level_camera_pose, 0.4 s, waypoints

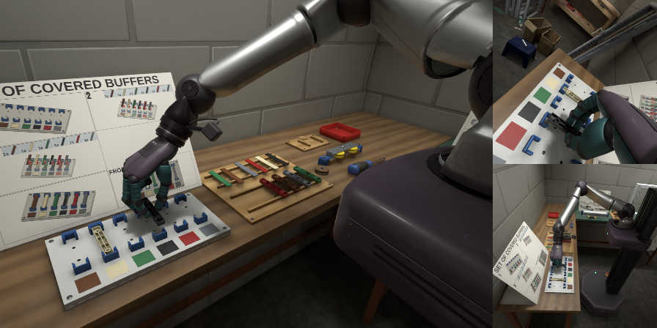R -166 347 483, 0 100 0, -78 0 -63, 10, tips 15 34 124, 24 59 125, 7 59 125, -10 43 56, -22 42 51. Base. Camera 398, 3 45 89, 100 -6 0
R458587371500600500422500437010t500500500i500500500m500500500r500500500l500500500 B500500500

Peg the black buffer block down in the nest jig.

R458588370500600500422500437000t501515495i499492498m499493497l501500500
